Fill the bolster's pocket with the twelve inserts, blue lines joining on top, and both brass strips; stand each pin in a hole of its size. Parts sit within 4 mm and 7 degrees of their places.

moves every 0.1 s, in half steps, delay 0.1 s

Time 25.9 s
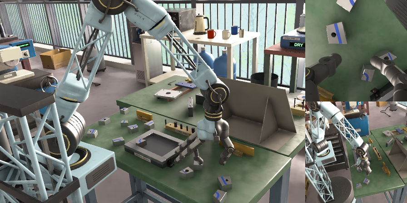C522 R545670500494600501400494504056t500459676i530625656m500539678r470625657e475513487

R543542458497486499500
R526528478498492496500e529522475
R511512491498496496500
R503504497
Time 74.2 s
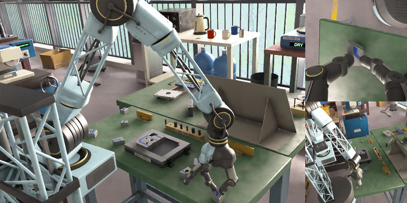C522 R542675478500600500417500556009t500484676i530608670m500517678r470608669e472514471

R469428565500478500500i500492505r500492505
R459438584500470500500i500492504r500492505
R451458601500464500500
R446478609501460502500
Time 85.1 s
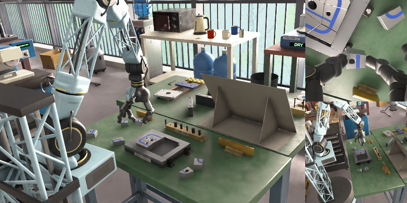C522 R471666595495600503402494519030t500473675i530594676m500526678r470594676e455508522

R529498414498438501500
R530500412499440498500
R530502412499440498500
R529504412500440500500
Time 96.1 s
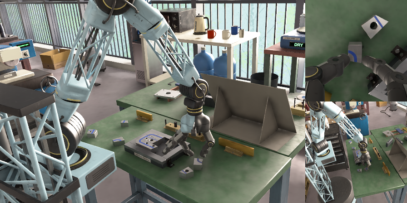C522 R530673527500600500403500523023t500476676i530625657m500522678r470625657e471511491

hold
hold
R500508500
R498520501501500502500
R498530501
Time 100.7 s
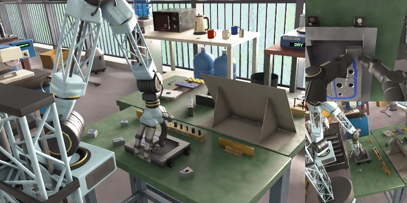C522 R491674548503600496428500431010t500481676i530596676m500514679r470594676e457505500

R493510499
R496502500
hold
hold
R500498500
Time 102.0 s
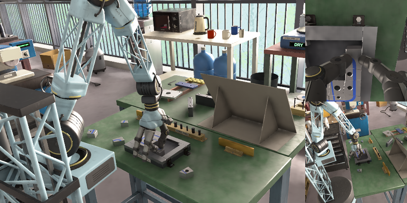C522 R490675547504600496428500431011t500480676i530608670m500514679r470609669e458505501

Ri500514489m500504500r500512490
Rr500510492
Rm500501500
R498496501
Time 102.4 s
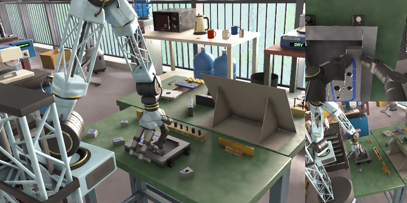C522 R490675547504600497428500431015t500480676i530623658m500518678r470624658e458505501

R498484501
R496470510500502500500t500496500m500503500
R486458528500506500500t500493500m500507500
R475460549498512501500t500490500m500510500
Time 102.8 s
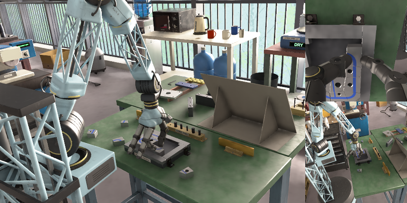C522 R489670549504600496427500432017t500479676i530625657m500519678r470625657e452503499

R463476574499518503500t500488500m500511500
R457492594502522504500t500488500m500512500
R453500602502524504500t500491500e531514543
R451500605501526502500t500494500e533518549
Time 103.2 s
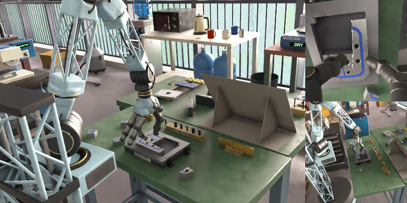C522 R480666566502600496417499444042t500467676i530625657m500532678r470625657e453504507

R449500608502526504500e527520556
R447502611502526504500e523522562
R447502611503526503500e521522567
R445502614503526503500e516524569
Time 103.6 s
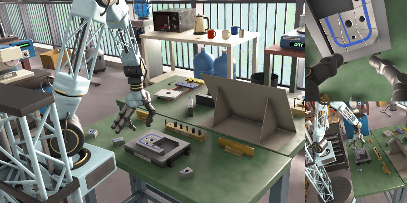C522 R468666590499600496408498461049t500463676i530625657m500535678r470625657e458509521

R445500614503528503500
R445502614503528503500
R445510614503528503500
R447524611503526503500
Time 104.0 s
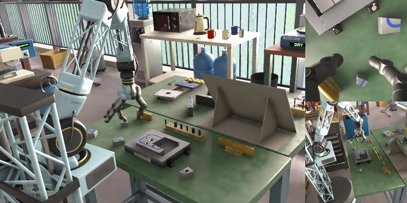C522 R456666615497600497402496482050t500462676i530625657m500535678r470625657e459515538

R454540597503522501500
R461548579503518501500
R475540554504514500500
R486526530504508500500
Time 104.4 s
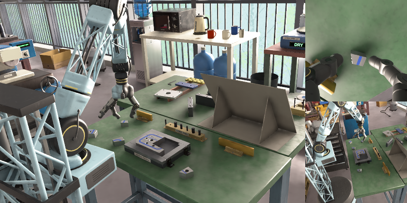C522 R446674633495600498400495497050t500462676i530625657m500535678r470625657e459523553

R494510511
hold
hold
hold
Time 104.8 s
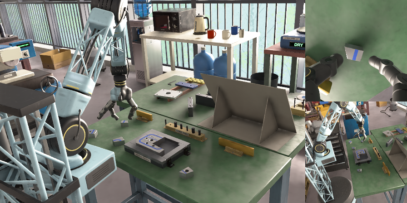C522 R444677637495600500400495501050t500462676i530625657m500535678r470625657e459526557

hold
hold
R503508501500502500500
R504516500
R503526501
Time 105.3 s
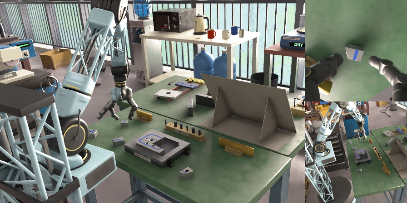C522 R444678637495600500400495501050t500462676i530625657m500535678r470625657e459526558

R500528500t500502500m500498500
R500522500t500505500m500495500
R500512500
Rt500505500m500495500
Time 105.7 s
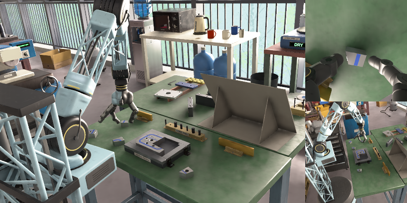C522 R445683637495600500400495501045t500465676i530625657m500533678r470625657e460529560

Rt500505500m500495500
Rt500505500m500495500
Rt500505500m500495500
Rt500505500m500495500
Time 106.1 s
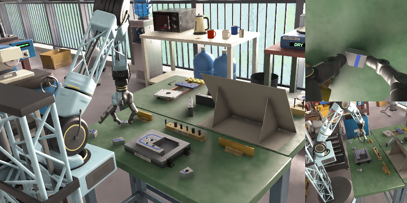C522 R445683637495600500400495501033t500471676i530625657m500527678r470625657e460529560

Rt500501500m500499500
Rt500507498i500497503m500488496r500498501
Rt500515495i500493506m500476491r500495505
R499498498t500521492m500467486r500492506
R501488497500502500500t500521492i500492506m500468486r500492506
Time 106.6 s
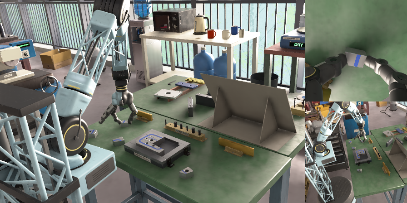C522 R445683637495600500400495501029t500472676i530619661m500525678r470620661e460529560

R504472494500504500500t500523491i500492506m500467485r500492506
R513448484500514500500t500524491i500492506m500465484r500492506
R524430468500528500500i500492505r500492505
R539428447501546502500i500492505r500492505
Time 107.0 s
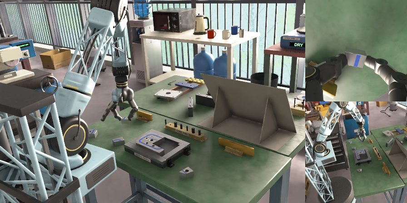C522 R448674633495600501401495513029t500473675i530611668m500525678r470611668e457522552

R551440431501560502500i500492505r500492505
R562464420498570501500i500492505r500492505
R565484417498574501500i500492505r500492505
R566494414498576501500
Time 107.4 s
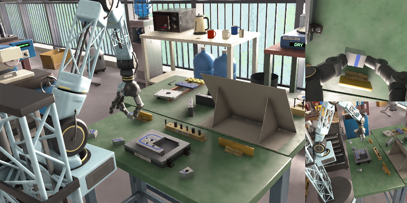C522 R460665617496600504420494560029t500473675i530601674m500525678r470601673e452512537

R565496412500576500500
R565498412499576498500
R565500412497576499500
R566500414498576501500
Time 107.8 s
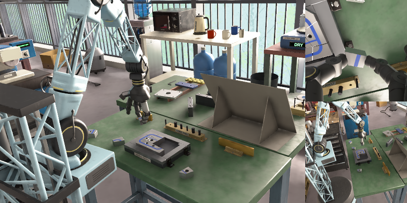C522 R474665601498600506460494592029t500473675i530598675m500525678r470598675e448508529

R566498414498576501500
R564500415498576501500
R562506416497574499500
R558512426499564498500
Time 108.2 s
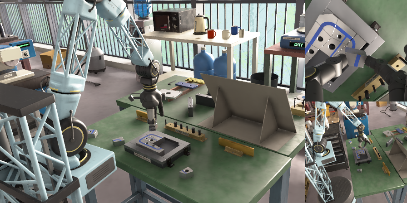C522 R490666580501600506525494597029t500473675i530598676m500525678r470598675e446505521

R546514440499552498500
R530510457497536499500
R518506475497522499500
R507504491499510498500
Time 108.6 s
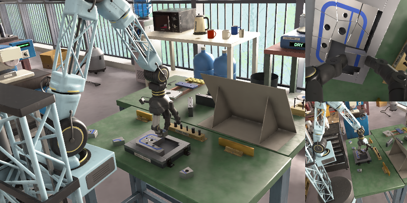C522 R498668570503600505553495585029t500473675i530598676m500525678r470598675e448505521

hold
R500498500
hold
R500500500
R498506501501498502500
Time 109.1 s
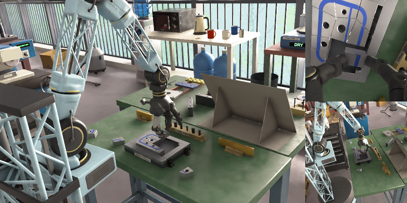C522 R498669570503600505554494584029t500473675i530598676m500525678r470598675e448505521

R499514503502498504500
R501524502
R500532500
R498530501
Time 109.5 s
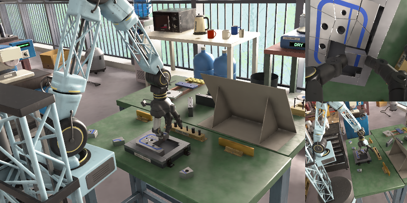C522 R498673570502600505553495585029t500473675i530598676m500525678r470598675e453508524

R496522502
R496512502
R498504501
hold
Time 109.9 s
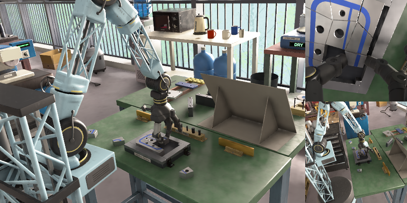C522 R498678571502600505553495585029t500473675i530598676m500525678r470598675e455509526

hold
hold
R500500500t500512496m500481494
Rt500501500m500499500
Rt500499500m500501500
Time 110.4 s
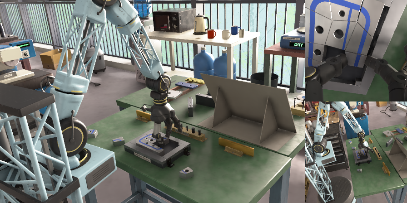C522 R498678571502600505553495585029t500473675i530598676m500525678r470598675e455509526

hold
Rt500499499m500500499
hold
Rt500496500m500503500
Rt500495500m500504500
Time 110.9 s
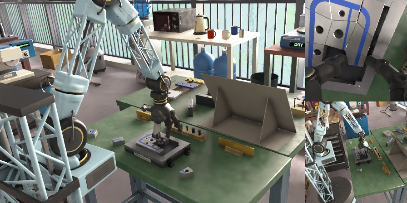C522 R498678571502600505553495585035t500470675i530598676m500528678r470598675e455509526

Rt500496500
Rt500498500i500511494r500511494
Ri500515491r500516491
R500498500i500514491r500515490
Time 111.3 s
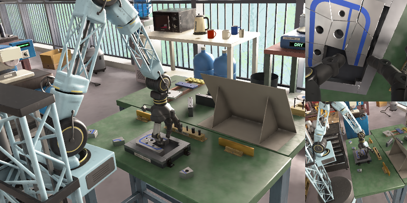C522 R498678571502600505553495585042t500466675i530606671m500531678r470606671e455509526

R500492500i500515488r500512492
R499480498i500513490r500510492
R502464490500508500500t500502500i500511491m500497500r500511491
R507448480498520501500t500506500m500493500
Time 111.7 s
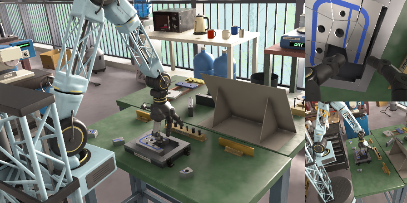C522 R498673570502600505555494583041t500467675i530622659m500531678r470620661e452507523

R511448465498534501500t500509500m500490500
R514464451498550501500t500502500m500496499
R519482436498562501500t500509497i500496503m500485495r500496503
R522492428499570503500t500501500i500501499m500499500r500501499
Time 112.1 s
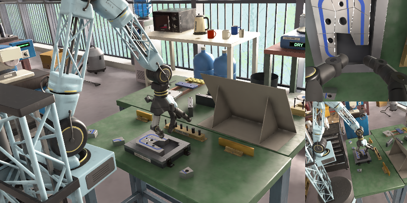C522 R501665560503600504581496559026t500473675i530623658m500522677r470624658e444503517

R523498425499574503500t500503501m500498501r500501499
R523502425496574502500t500501502
R523502425496572502500t500500501i500501499m500501501
R525500425498572501500t500508498i500496503m500487496r500497503
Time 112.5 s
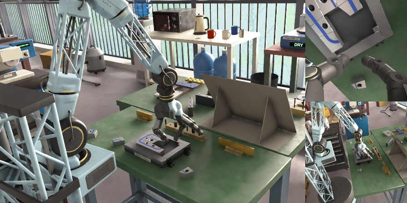C522 R507665543502600501600498506022t500475676i530625657m500521678r470624657e444503514

R524500423498574501500t500501500i500501500m500500501r500501500
R523500425499574503500t500505498i500499501m500494498r500499501
R523504425499574503500t500498501i500502498m500506502r500501499
R523512425498572501500i500501499r500501499
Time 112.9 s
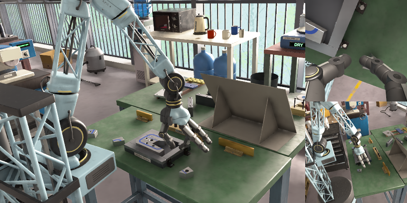C522 R512665527501600501587500451013t500479675i530624658m500516677r470622659e446503512

R521522431498566501500t500498501
R519532440498556501500
R514532455500542500500
R508524473500526500500m500501500
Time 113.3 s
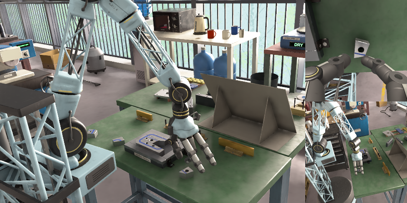C522 R517671514500600501558501419019t500477676i530624657m500520678r470623658e453506514

R503512486500514500500
R502504495
hold
hold
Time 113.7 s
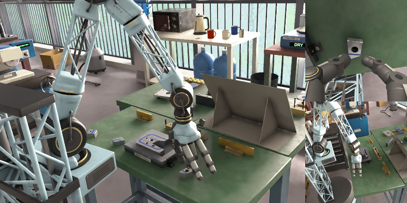C522 R517673512500600501553501415020t500477676i530624657m500521678r470623658e456506515

hold
R500508500
R499518503500502500500
R499528503
R498532501t500501500m500499500
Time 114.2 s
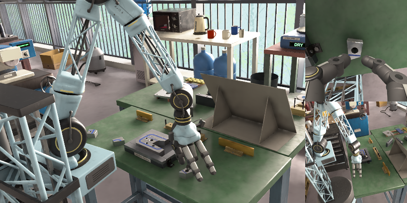C522 R517676512500600501552501415020t500477676i530624657m500521678r470623658e459508516

R500526500t500504500m500495500
R500514500
R500504500499500498500t500504500m500495500
Rt500504500m500495500
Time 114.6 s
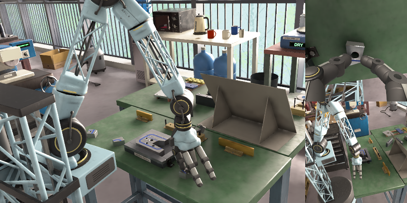C522 R517680512500600501552501415014t500480676i530624657m500517678r470623658e462510517

Rt500505500m500495500
Rm500494500
Rt500504500m500494499
Rt500499500m500493499
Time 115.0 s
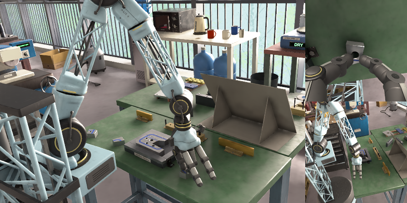C522 R517680512500600500552500415009t500482676i530624657m500515679r470623658e462510517

Rm500493499
Rt500509496i500498502m500485494r500500499
Rt500519492i500495505m500474486r500496503
Rt500527488i500493506m500464479r500493506
Ri500492506r500493506
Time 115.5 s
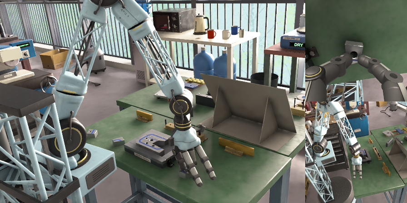C522 R517680512500600500552500415009t500481676i530622659m500513679r470618663e462510517

Ri500492506m500464479r500494504
Ri500492506r500495504
Ri500492505r500496503
Ri500492505r500494504
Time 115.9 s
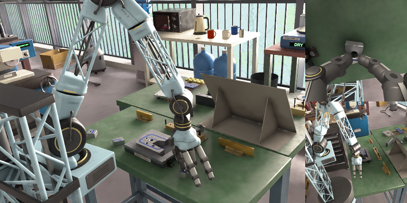C522 R517680512500600500552500415009t500481676i530612667m500513679r470611668e462510517

R498502501i500492505r500496502
R498494501i500492505r500499501
R498478501500496500500i500492505r500498501
R498452505500486500500i500494503r500496502
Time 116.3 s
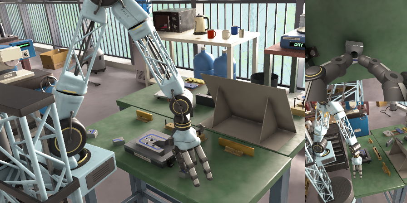C522 R517679512500600500553500415008t500481677i530603673m500513679r470607671e460509516

R495434513500474500500i500496502r500497501
R490430524500460500500r500497501
R488440529498446501500i500497501r500496502
R486460534498436501500r500494503
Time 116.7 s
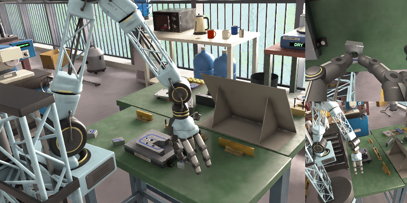C522 R515666516500600500572500430008t500481677i530598675m500513679r470603673e446503511

R484480539501430502500
R483494542501426502500
R484498539500426500500i500499500r500497501
R484498539500428500500
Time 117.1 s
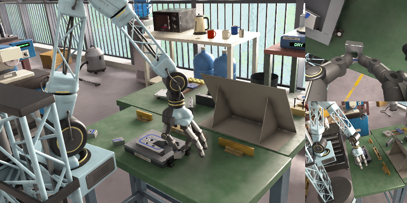C522 R512662523500600500596500471008t500481677i530595676m500513679r470598675e443502509

R482498540501428502500
R482500540501426502500
R483498537500426500500
R483498537500428500500
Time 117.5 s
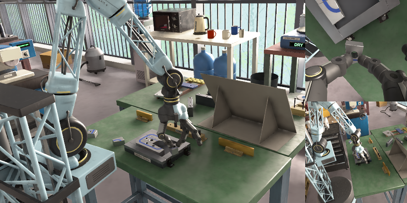C522 R508662533500600499594500534008t500481677i530594676m500513679r470595676e441501509

R482498540500428500500
R482498540501428502500
R482498540501426502500
R484498539500426500500
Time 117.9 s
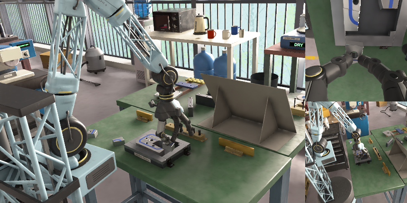C522 R504662541501600499562500578008t500481677i530594676m500513679r470595676e441501510

R484498539500428500500
R483498537502428499500
R483498537502428499500
R484498539500428500500
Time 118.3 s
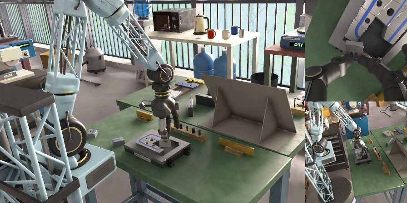C522 R500662550502600500510500599008t500481677i530594676m500513679r470595676e441501510

R484498539500426500500
R484502539501426502500
R483506537501430502500
R486510534502440499500
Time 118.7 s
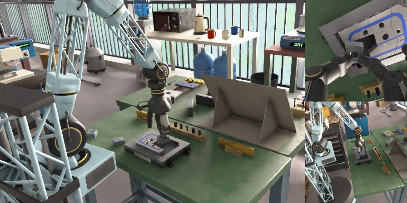C522 R496662558501600501456500590008t500481677i530594676m500513679r470595676e443502512

R487512527502450499500
R492508516500466500500
R496504510500480500500
hold
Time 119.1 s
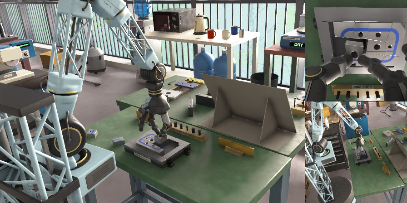C522 R494665564502600501429500570008t500481677i530594676m500513679r470595676e445503513

hold
hold
R500510500503498501500
R497522499502496499500
